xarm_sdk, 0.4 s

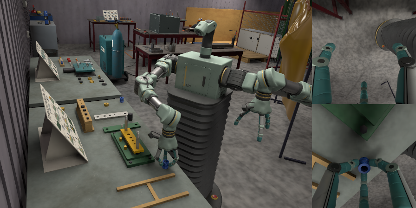R 526 101 32, 0 0 -100, -92 39 0, 29, tips 0 -22 147, 19 11 147, -20 12 147. L 290 403 228, 0 0 -100, 0 -100 0, 142, tips 0 82 147, 71 -41 147, -71 -41 147. Base. Camera 1349 572 753, -76 -51 -41, -58 81 7
right.set_servo_cartesian([525.9, 101.1, 32.2, 179.9, 0.0, -112.9])
right.set_gripper_position(173)
right.move_thumb(0.0, -21.9, 146.6)
right.move_index(19.1, 11.1, 146.8)
right.move_middle(-20.4, 11.7, 146.5)
left.set_servo_cartesian([290.2, 403.3, 228.2, 179.8, -0.1, 0.1])
left.set_gripper_position(850)
left.move_thumb(0.0, 82.0, 146.6)
left.move_index(71.1, -41.0, 146.5)
left.move_middle(-71.1, -41.0, 146.5)
base.move(0.0, 0.0, 0.0)

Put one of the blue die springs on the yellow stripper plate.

right.set_servo_cartesian([526.0, 101.1, 32.2, 179.9, 0.0, -112.9])
right.set_gripper_position(65)
right.move_thumb(0.0, -15.0, 144.3)
right.move_index(9.9, 5.6, 143.5)
right.move_middle(-13.0, 6.9, 144.0)
left.set_servo_cartesian([290.3, 403.1, 228.3, 179.9, 0.0, 0.1])
